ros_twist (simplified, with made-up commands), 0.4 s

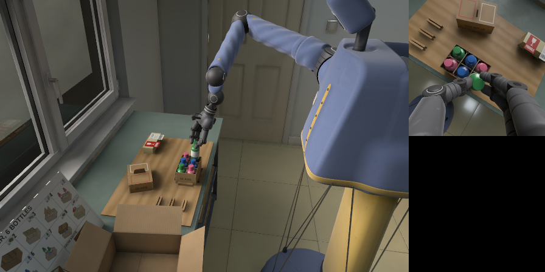R 665 -178 182, 35 10 -93, 48 -87 8, 14, tips 0 -19 176, 15 15 178, -15 19 178. Base. Camera 396 1185 1060, 14 -84 -52, -99 -17 1

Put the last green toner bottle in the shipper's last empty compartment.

twist: {linear: {x: 0.003, y: 0.005, z: -0.067}, angular: {x: -0.11, y: 0.08, z: 0.00}}
gripper: {position: 0.000}
thumb: {thumb_x: 0.000, thumb_y: 0.000, thumb_z: 0.000}
index: {index_x: 0.000, index_y: 0.000, index_z: 0.000}
middle: {middle_x: 0.000, middle_y: 0.000, middle_z: 0.000}
cmd_vel: {linear: {x: 0.000, y: 0.000}, angular: {z: 0.000}}
